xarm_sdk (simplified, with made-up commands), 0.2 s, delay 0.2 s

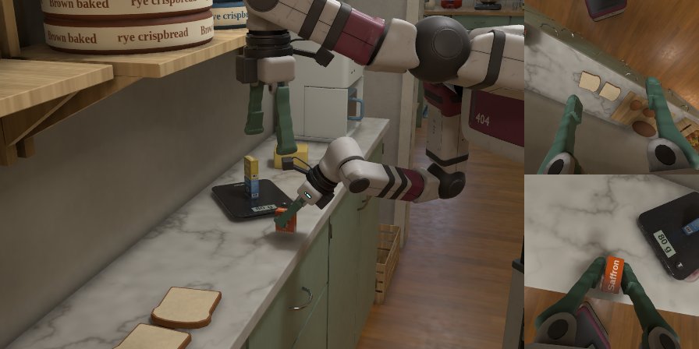R 330 -403 931, 46 -46 -76, -71 -70 0, 21. L 524 -53 1242, 0 0 -100, 0 100 0, 100. Camera 894 753 1505, -38 -86 -34, -91 41 -2
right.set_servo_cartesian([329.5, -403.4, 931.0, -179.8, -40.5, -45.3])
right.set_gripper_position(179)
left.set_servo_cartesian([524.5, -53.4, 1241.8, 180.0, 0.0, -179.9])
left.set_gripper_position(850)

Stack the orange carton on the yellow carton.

right.set_servo_cartesian([328.9, -403.3, 959.1, -179.9, -40.5, -45.3])
right.set_gripper_position(156)
left.set_servo_cartesian([524.6, -53.3, 1241.8, 180.0, 0.0, -179.9])
